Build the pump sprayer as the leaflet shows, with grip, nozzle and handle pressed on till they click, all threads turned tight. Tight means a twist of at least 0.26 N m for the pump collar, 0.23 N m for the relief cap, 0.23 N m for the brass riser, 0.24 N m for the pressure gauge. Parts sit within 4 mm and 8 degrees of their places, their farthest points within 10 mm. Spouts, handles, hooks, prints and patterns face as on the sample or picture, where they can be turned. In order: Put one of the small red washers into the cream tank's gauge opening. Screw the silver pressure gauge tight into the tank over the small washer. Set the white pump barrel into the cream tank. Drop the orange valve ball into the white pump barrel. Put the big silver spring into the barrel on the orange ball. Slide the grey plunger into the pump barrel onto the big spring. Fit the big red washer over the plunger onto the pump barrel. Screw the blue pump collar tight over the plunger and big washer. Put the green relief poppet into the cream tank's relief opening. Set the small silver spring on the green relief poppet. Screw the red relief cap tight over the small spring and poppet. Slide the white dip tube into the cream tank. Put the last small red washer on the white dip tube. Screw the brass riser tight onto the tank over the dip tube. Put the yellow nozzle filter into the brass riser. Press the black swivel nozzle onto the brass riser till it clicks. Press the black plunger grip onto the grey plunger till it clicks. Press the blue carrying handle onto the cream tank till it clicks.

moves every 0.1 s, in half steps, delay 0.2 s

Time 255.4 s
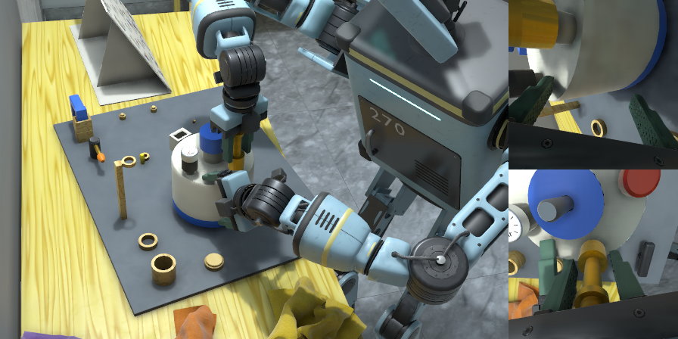C542 R505727513499600500568501573039e482658585 L493747502450560562537580453091e591718434

R500500498500390500500
R498502500500390500500e496512500
R498500500500390500500
R498500500500392500500
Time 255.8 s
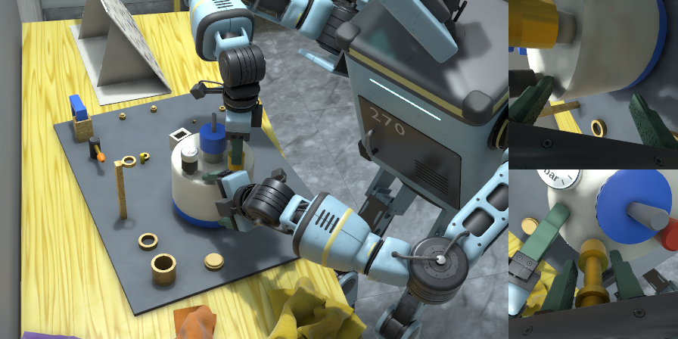C542 R505727513499600500492500600039e480661586 L493747502450560563537580453091e591718434

R498502500500390500500e496512500
R500502500500390500500
R500500500500390500500
R500502500502390500500e496510500
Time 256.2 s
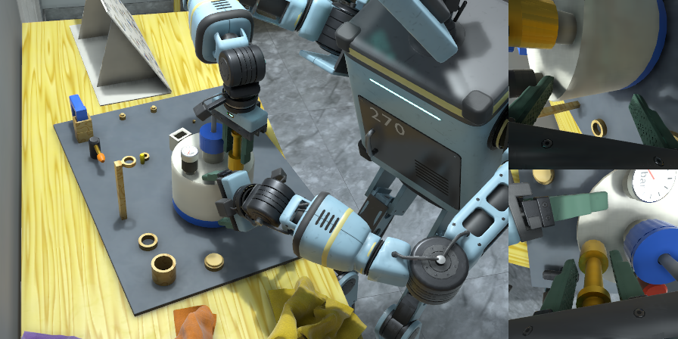C542 R505727513499600500421500562039e479664586 L493747502450560563537580453091e591718434

R498500500502390500500
R498500500500390500500
R498502500500390498500e498510500
R498502500500390498500
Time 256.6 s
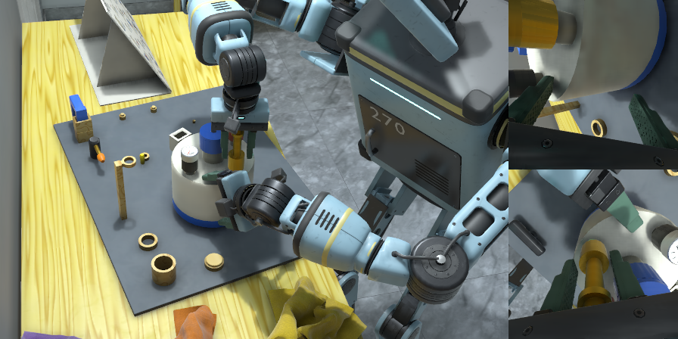C542 R505727513499600500401499483039e479666585 L493747502450560563537580453091e591718434

R500500500500388500500
R500500500500390500500e498506502
R498500500500390500500
R498500500500390500500
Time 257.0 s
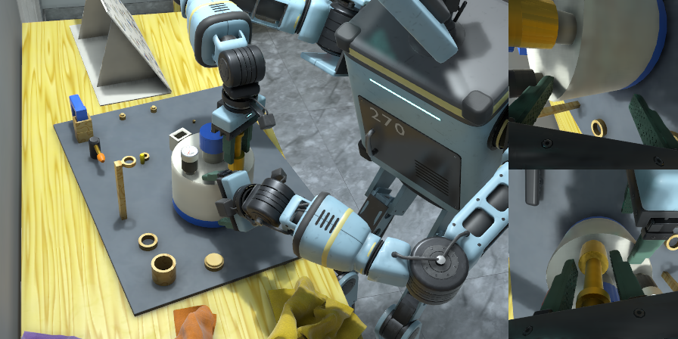C542 R505727513499600500447499415039e478669586 L493747502450560563537580453091e591718434

R498502500502390500500e498506498
R498502500502392500500
R500500500500390500500
R500500500500390498500e498510500
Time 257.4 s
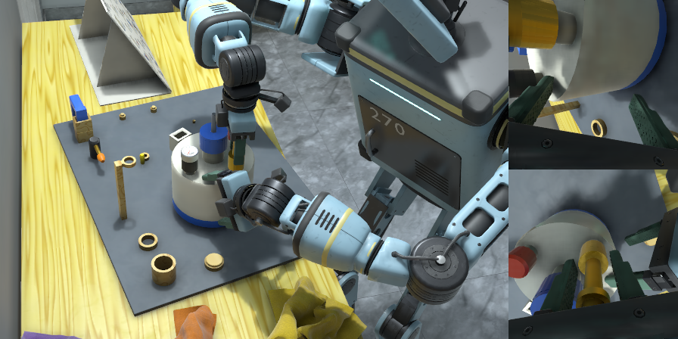C542 R505727513499600500527500404039e478671585 L493747502450560563537580453091e591718434

R498500500500390500500
R498500500500390500500
R500502500502390500500e498506498
R498502500502398500500
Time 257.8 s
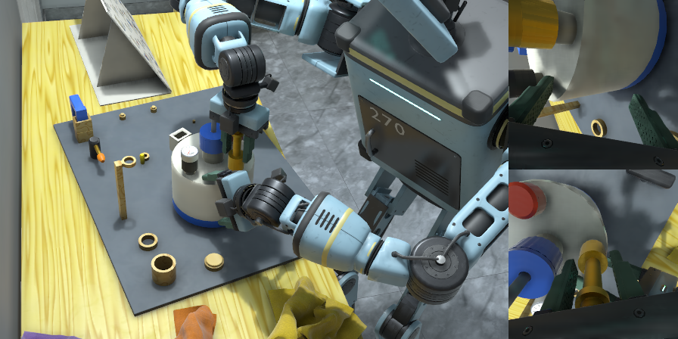C542 R505727513499600499590501455039e477673585 L493747502450560562537580453091e591718434

R498502500500436500500
hold
R500500500500498500500
R500500500500500500488
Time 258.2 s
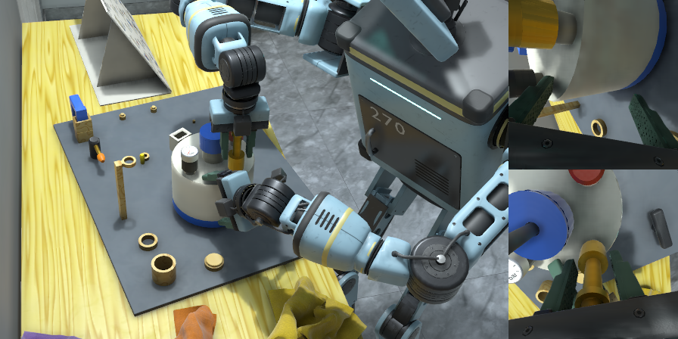C542 R505727513499600500597501522039e477675585 L493747502450560563537580453091e591718434

hold
hold
hold
hold
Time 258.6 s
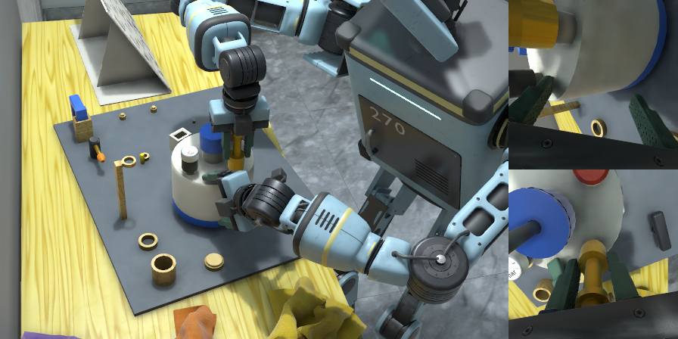C542 R505727513499600500597501524033e477675585 L493747502450560563537580453091e591718434

R500500500500500500492
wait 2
R500502500500546500500e500492502 L500516502
R500504500500592500500 L500518502
R500504500500608500500
R500506500500610500500e500490500
R500506500500610500500
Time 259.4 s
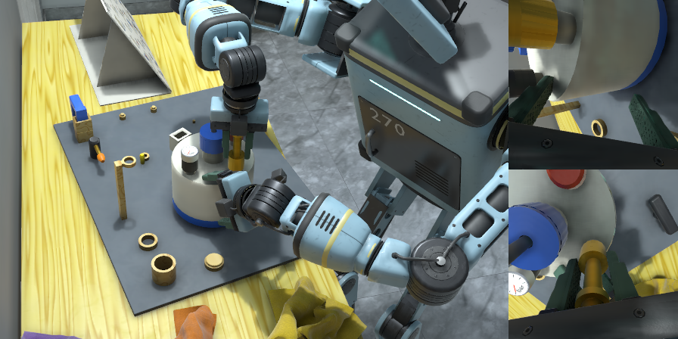C542 R505727513499600500600501490032e477674585 L493747502449559563536581453091e591719434

R500506500498610500500
R500506500498610500500e504492502
R500506500500610500500
R500506500500612498500
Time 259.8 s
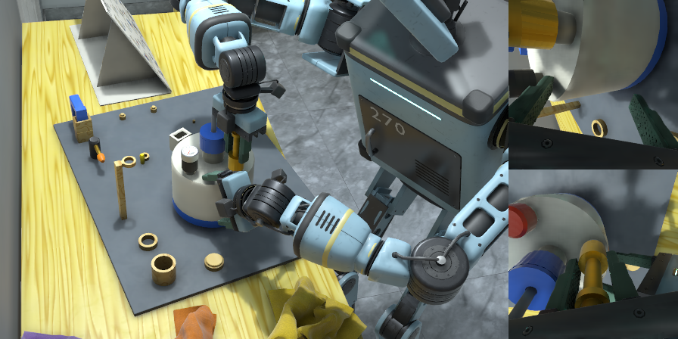C542 R505727513499600500560501420032e477672585 L493747502449559563536581453091e591718434

R500506500500612498500e502494498
R500506500500612500500
R500506500498610500500e502492504
R500506500498610500500
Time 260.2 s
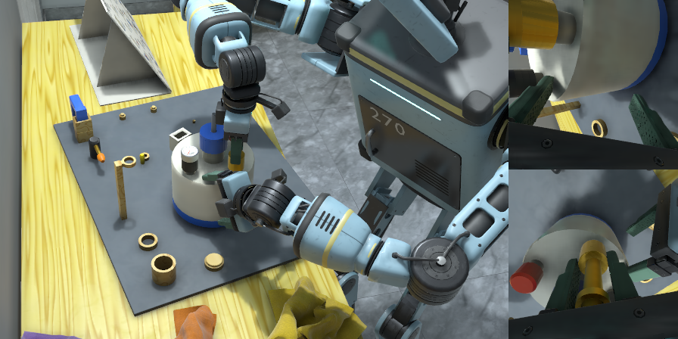C542 R505727513499600500481500402032e478670585 L493747502449559563536581454091e591718434

R500506500500610500500e502490500
R500506500500612500500
R500506500500610500500e502490502
R500506500498610500500
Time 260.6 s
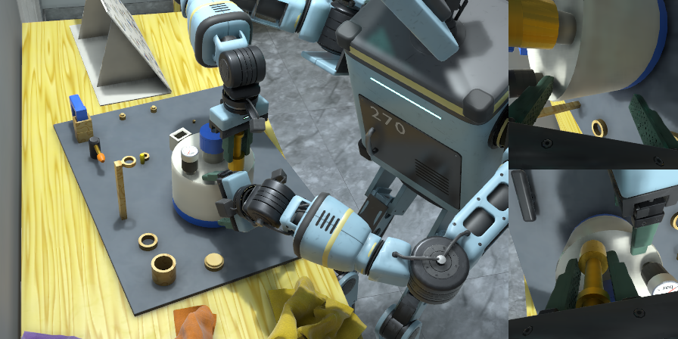C542 R505728513499600500414499448032e478668585 L493747502449559563536581453091e591718434

R500506500498610500500e504488502
R500506500500612500500
R500506500500610500500
R500506500500610500500e504486498
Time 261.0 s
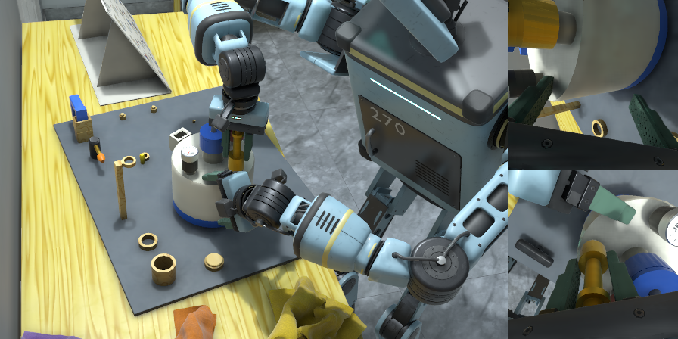C542 R505728513499600499404499529032e479665586 L493747502449559563536581453091e591718434

R500506500500610500500
R500506500500610500500
R500504500500610500504
R500504500500612498500e506482499
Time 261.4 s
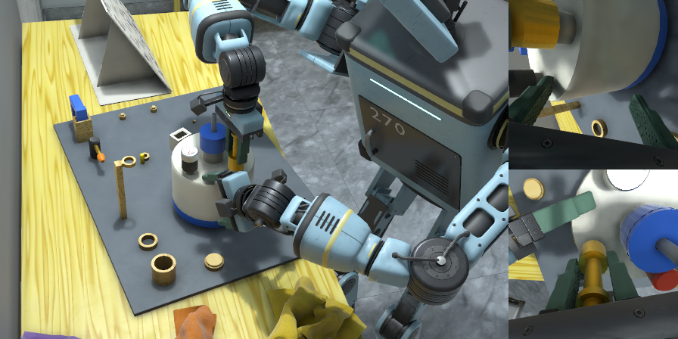C542 R505728513499600500457500590032e480663586 L493747502449559563536581454091e591718434

R500502500500610498500
R500500500500610500500
R500498500500604500510
R500498498500564500507
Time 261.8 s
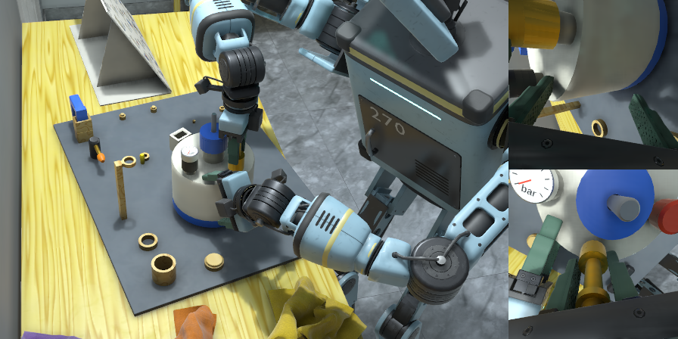C542 R505728513499600500538500593032e481660585 L493747502449559563536581453091e591718434

R498500500500514500500
R498502500500456500500e500500502
R498502500500412500500
R498500500500394500500
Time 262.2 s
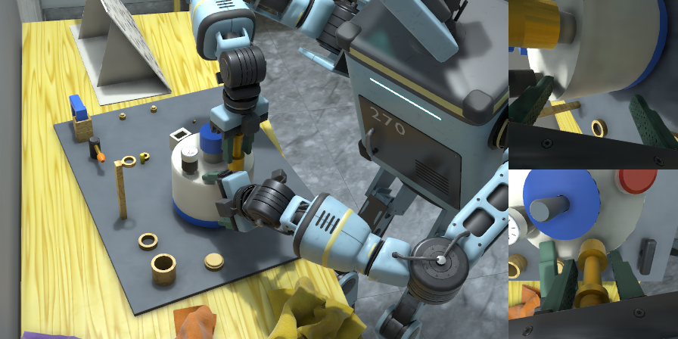C542 R505727513499600500576501565039e481658585 L493747502449559563536581453091e591718434

R498500500500390498500e494516503
R498502502500390500500
R498502500500390500500e496510504
R498502500500392500500
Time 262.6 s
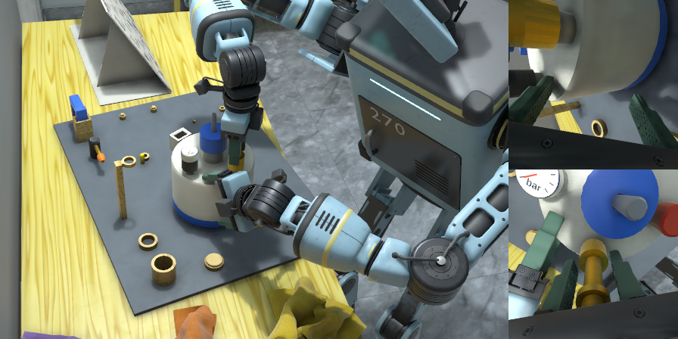C542 R505727513499600500512500599039e480661585 L493747502449559563536581453091e591718434

R498500500500392500500
R498502500502390500500e496510498
R498502500500388500500
R498500500500390500500
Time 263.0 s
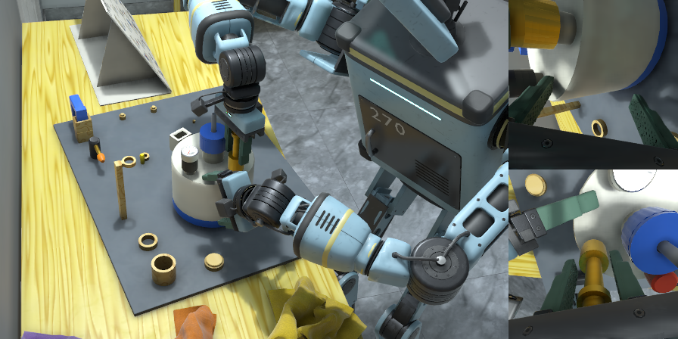C542 R505727513499600500435500576039e479664586 L493747502449559563536581453091e591718434

R498500502500390500500e498510500
R500502500500390498500
R500502500502390498500
R498502500500390500500e498510498
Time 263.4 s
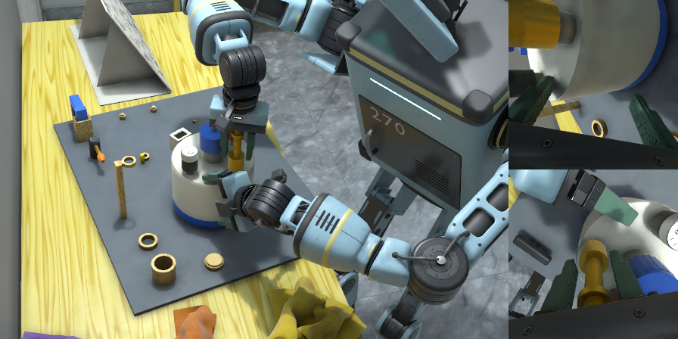C542 R505727513499600500400499502039e479666586 L493747502449559563536581453091e591718434

R498500500500390500500
R498500500500390500500e498506502
R498500500500392500500
R498502500500390500500
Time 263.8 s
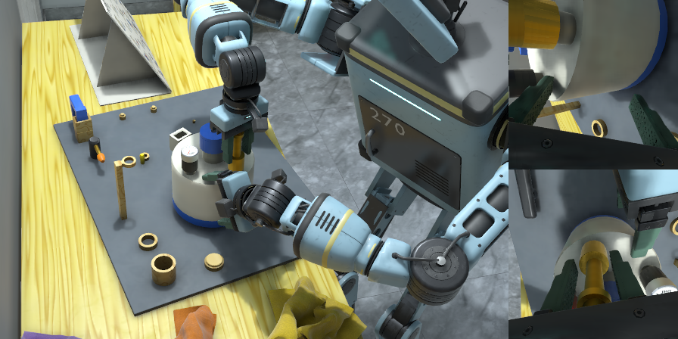C542 R505727513499600500431499427039e478669585 L493747502449559563536581454091e591718434

R498502500500390498500e498510502
R498502500502390498500
R498500500500390500500
R498500500500390500500e498506500
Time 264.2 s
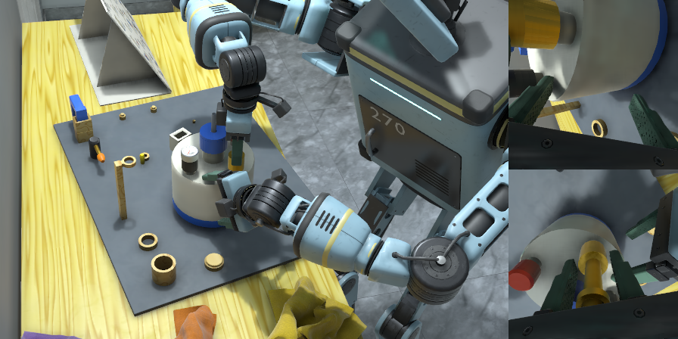C542 R505727513499600500508500400039e477671586 L493747502449559563536581453091e591718434

R498502502500392500500
R498502500500392500500
R498502500502390500500e498504498
R498500500502390500500
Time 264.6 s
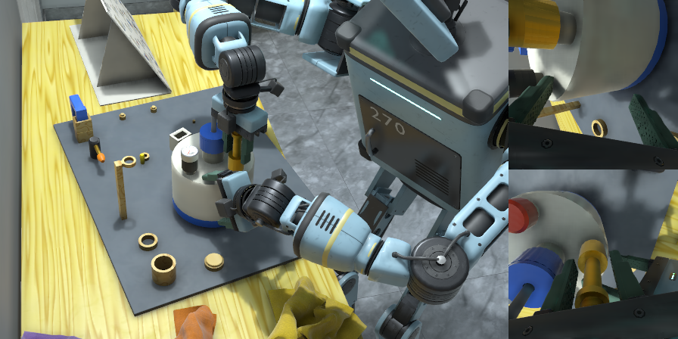C542 R505727513499600499579500439039e477673586 L493747502449559563536581453091e591718434

R500500500500398500500
R498502500500436500500
R498502500500478500500
hold
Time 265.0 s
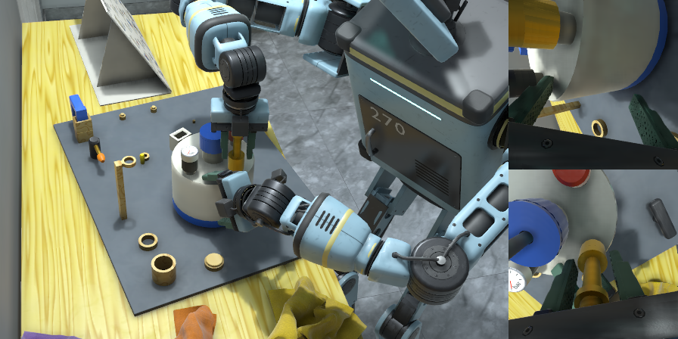C542 R505727513499600500599501515039e477675585 L493747502449559563536581454091e591718434

R500500500500500500485
hold
R498500500
hold
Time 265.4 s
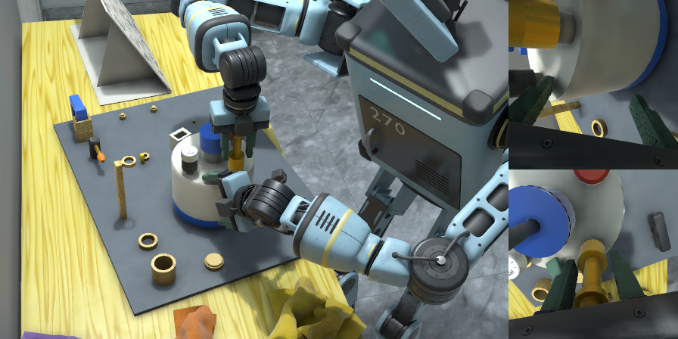C542 R505728513499600500597501525035e477675585 L493747502449559563536581453091e591718434

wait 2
R500500500500544498500e502490500
R498500500500588498500 L498520502
R498500500500602498500
R500500500498604500500e500492504
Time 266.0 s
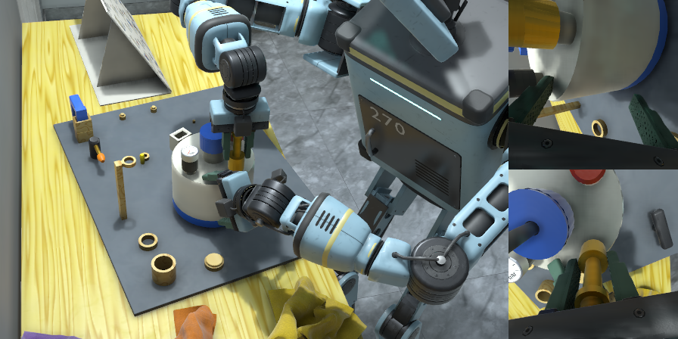C542 R505728513498600500599502512033e477674585 L493747502449559563536581453091e591718434

R500500500498604500500
R500500500498602500500
R500500500500602498500e500492502
R500500500498604498500
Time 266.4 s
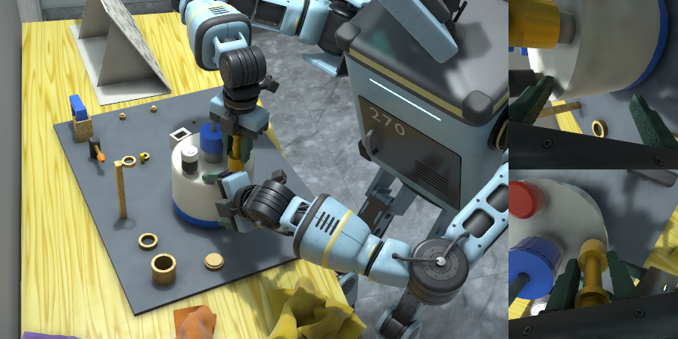C542 R505728513498600500578501438033e477673585 L493747502449558563536581454091e591719434

R500500500498604500500e504490502
R500500500498604500500
R500500500498604500500e504486502
R500500500498604500500
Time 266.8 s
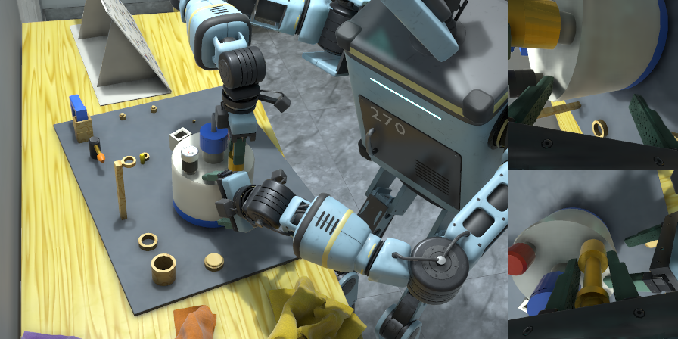C542 R505728513499600500511500401033e477671585 L493747502449559563536581454091e591719434

R500500500498604500500
R500500500498602500500e501492506
R500500500498604500500
R500500500498604502500
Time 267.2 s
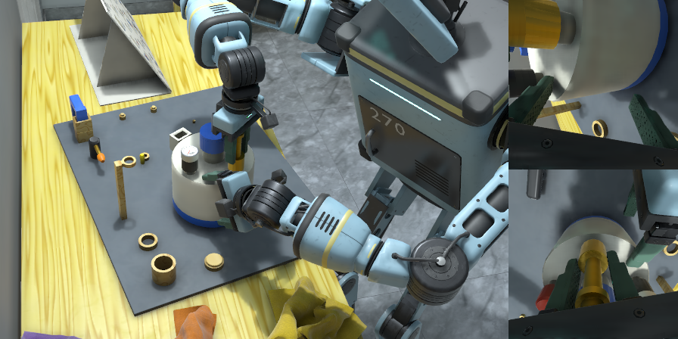C542 R505728513499600501437500422033e478669585 L493747502449558563536581454091e591719434

R500500500498604502500e504488500
R500500500500602502500
R500500500500582500500
R500500500500564500500e504486498
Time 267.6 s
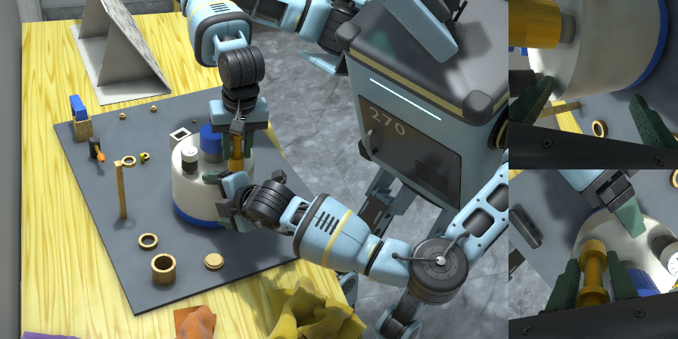C542 R505728513499600500400499490033e478667586 L493747502449559563536581454091e591719434

R500500500500556500500
R500500500500556500500
R500500500500554500500
R500500500500554500500
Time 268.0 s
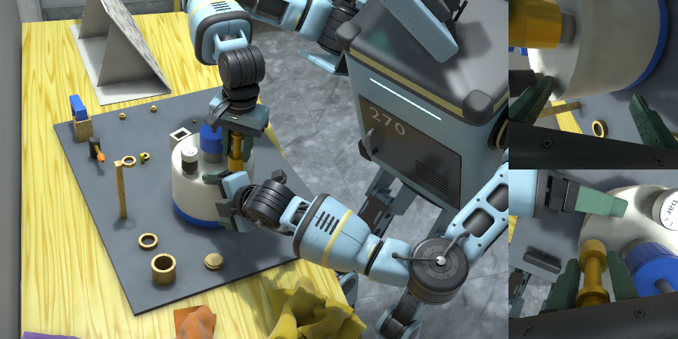C542 R505728513499600500410500543033e479665586 L493747502449559563536581454091e591719434

R500500500500554500500
R500500500500554500500
R500500500500554500500e504488496
R500500500500554500500
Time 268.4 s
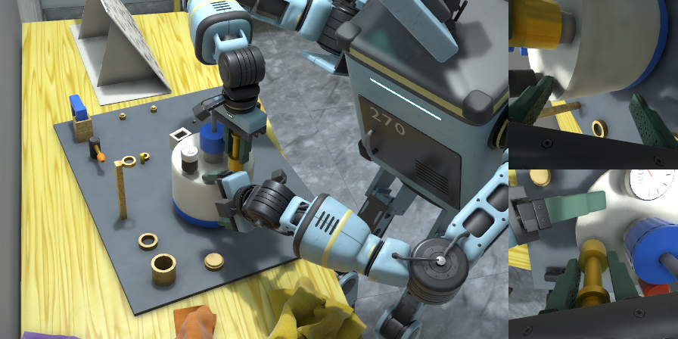C542 R505728513499600500435500576033e479665586 L493747502449559563536581454091e591719434

R500500500500554500500
R500500500500554500500
R500500500500554500500
R500500500500554500500e504488498
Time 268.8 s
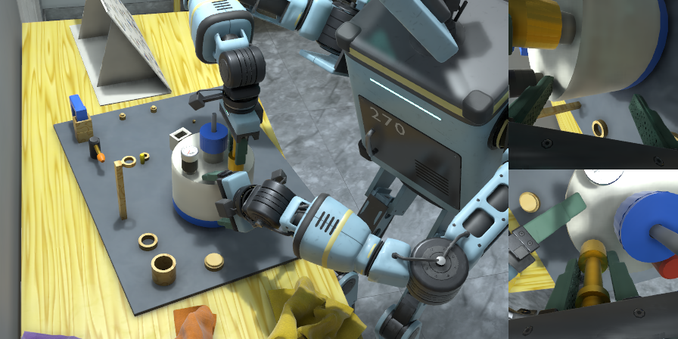C542 R505728513499600500471500596033e480663586 L493747502449559563536581454091e591719434

R500500500500554500500
R498500500500494500500 L498500500500500500500
L500500496
hold
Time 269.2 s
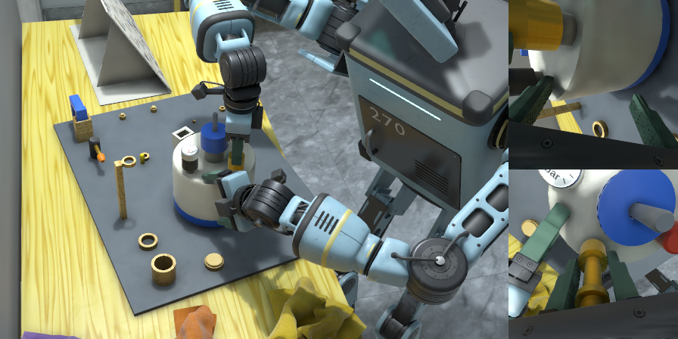C542 R505728513499600500510501599033e480661585 L493747503449559563536581454091e590719435

hold
hold
R500500500500514500500 L500512500496500496500
R500500500500528500500 L500522500493498493500
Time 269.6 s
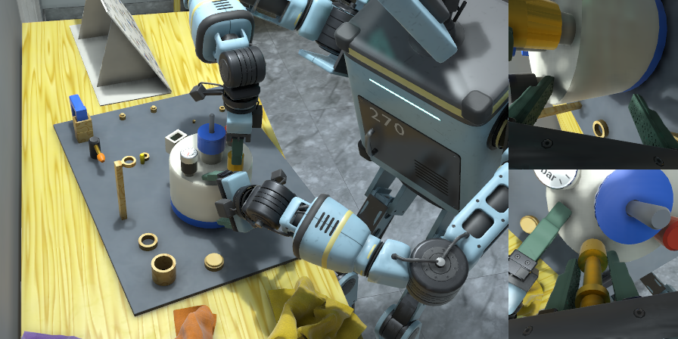C542 R505728513499600500499500600033e480662586 L493747502449558564535581454090e591719434

R500500500500522500500
hold
hold
R498500502500502500510 L507508491
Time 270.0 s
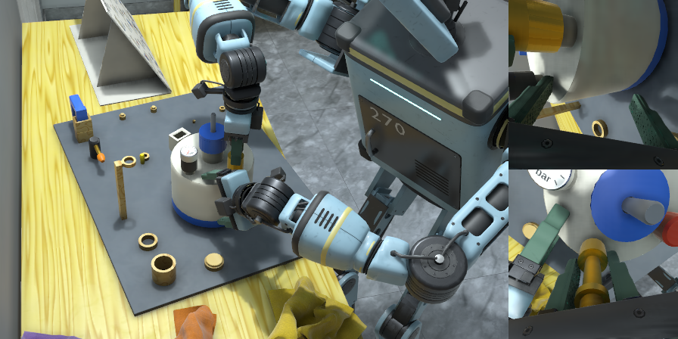C542 R505728513498600500510501599033e480662585 L493747503449560562536580453092e590718435

R498498502500502500508 L514490481
R498482500 L525468468
R500464498 L536448457
R502452500 L552450445e547470451
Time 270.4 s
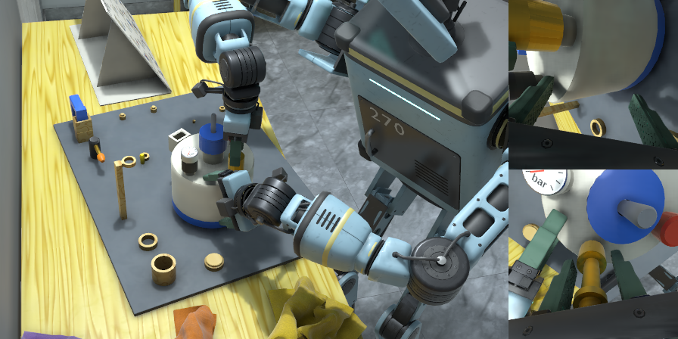C542 R505728513499600500511501599041e480662586 L494747501450561562538579452090e591717433

R500442500 L563462436e562476446
R498424498 L565470432e570486449
R494412501500498500488 L567476432e573492455
R472426521500490500500 L567476430e576492459
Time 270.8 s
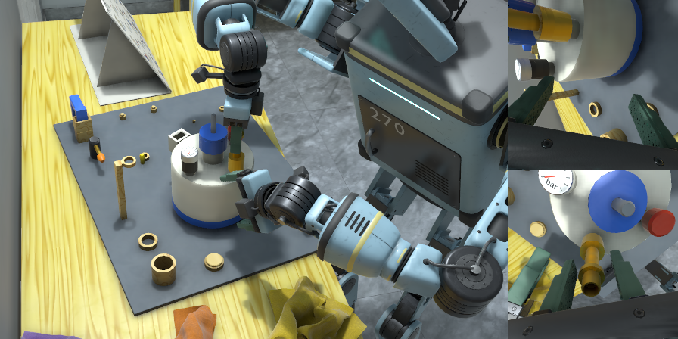C542 R505717513498600499512501599041e482658587 L505736489450562561538579451090e602712422

R448456541502480498500 L567478432e578492466
R430492553502474498500 L567480434e577492470
R422514556500470500500 L567476432e577492476
R420528560500470500500 L567478430e578490480
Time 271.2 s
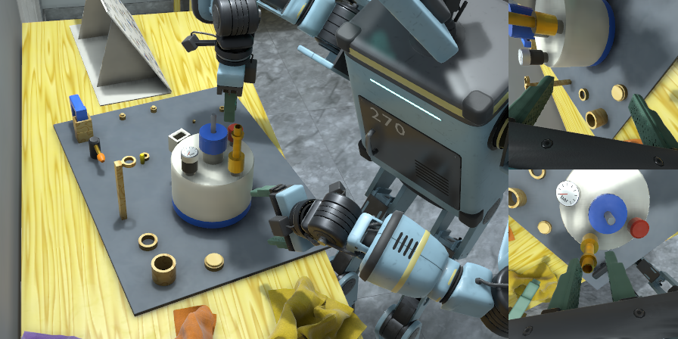C542 R499702517499600500504500600029e483655593 L520731474450562561538579451090e619710413

R424532559500470500500 L567478432e576486484
R426538557500470500500 L565480434e573488489
R426540555500472502500 L561478438502500498500e567488493
R426546555500472502500 L547482451
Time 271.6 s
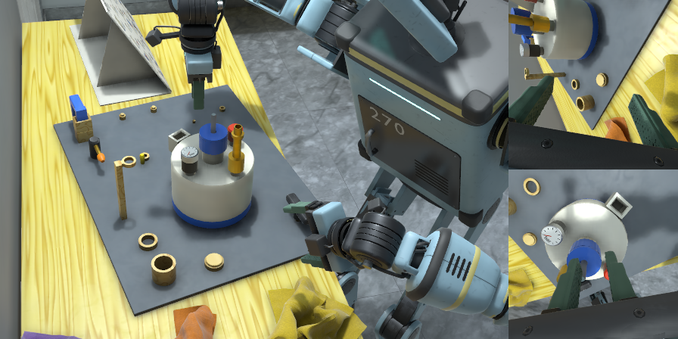C542 R481707530500600499482501598029e483665607 L535726459450562561538579451090e637707408

R430554551502472500500 L531492467
R435560548502474500500 L516494484
R441570544500478500500
R448578541500480502500
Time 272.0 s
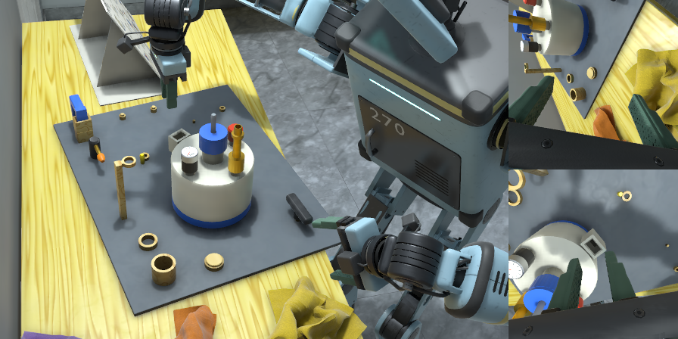C542 R465717542500600500461500592029e485674616 L546722448450562561538579452090e648705407

R456584536500482502500e508522517
R465590527500486500500e503516510
R472594519500490500500
R480596516500492502500
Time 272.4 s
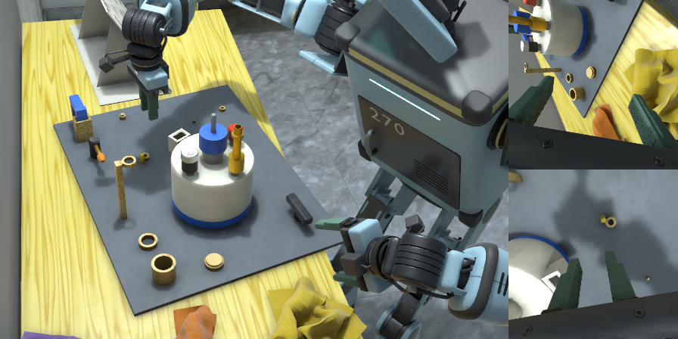C542 R454734551500600500447500585029e487681621 L547722448451562561538579452090e649705407

R489590511
R495572506500498500500
R498548502
R500526500
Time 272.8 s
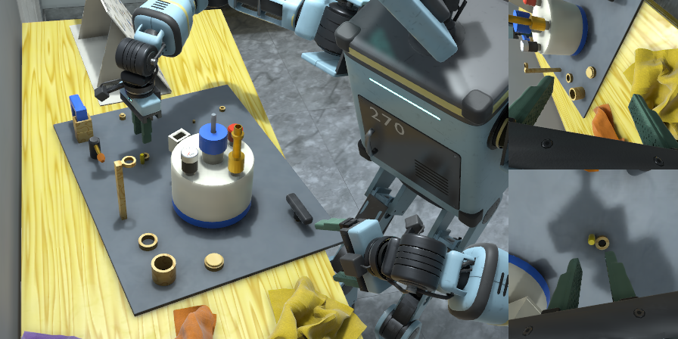C542 R449755554500600500442500581029e486685621 L546722447451562561538579452090e649705407

hold
hold
hold
hold
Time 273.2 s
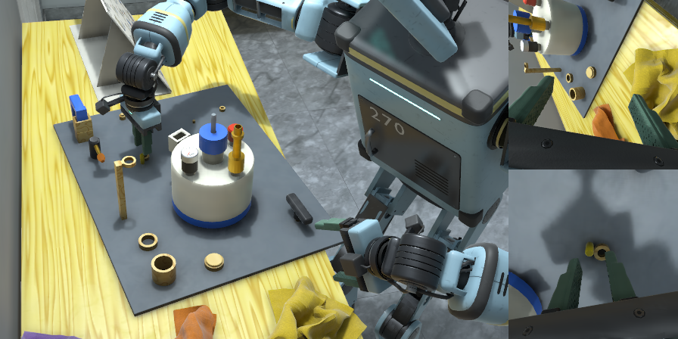C542 R449761555500600500442500581029e485686620 L546722447451562561538579452090e649705407

hold
R497514494500498502500
R495526489
R497528492
R498524496
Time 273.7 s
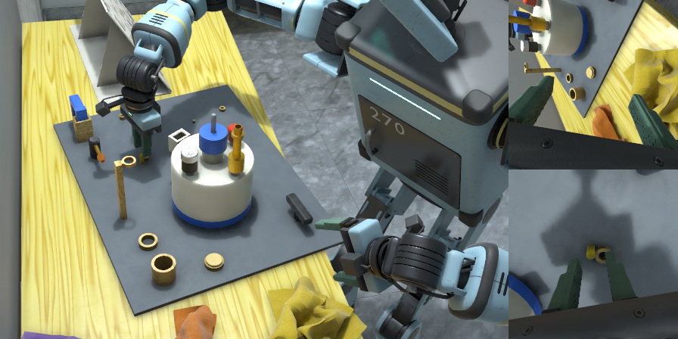C542 R448763554499600500441500581029e485686619 L547722448451562561538579452090e649705407

R500514500
hold
hold
R500500500500500500479
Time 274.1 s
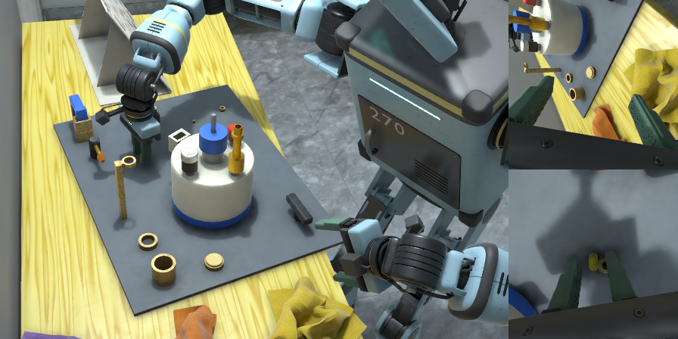C542 R448767553499600500441500581029e484687617 L546722448451562561538579452090e649705407

hold
hold
hold
hold
hold
